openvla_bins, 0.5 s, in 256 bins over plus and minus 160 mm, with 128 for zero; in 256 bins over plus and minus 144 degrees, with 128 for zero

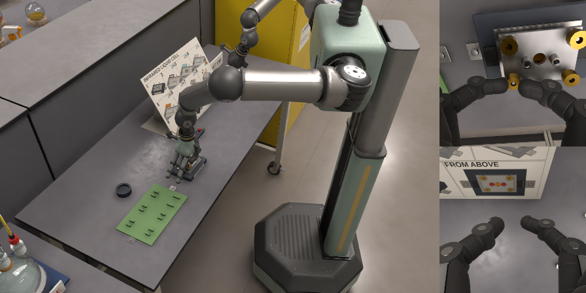R 29 -328 1847, -41 53 74, 42 -61 67, 17, tips 0 -18 145, 23 103 129, 0 16 146, -23 102 130. L -118 73 1543, 0 73 68, 61 -54 58, 9, tips 0 15 129, 23 -94 137, 0 -12 130, -23 -87 141. Base. Camera 1146, 0 -74 -67

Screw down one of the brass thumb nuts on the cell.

128 128 128 128 128 128 34 128 128 128 128 128 128 128 128 128 128 128 128 128 128 128 128 136 135 0 128 128 128 128 128 128 128 128 128 128 128 128 128 128 128
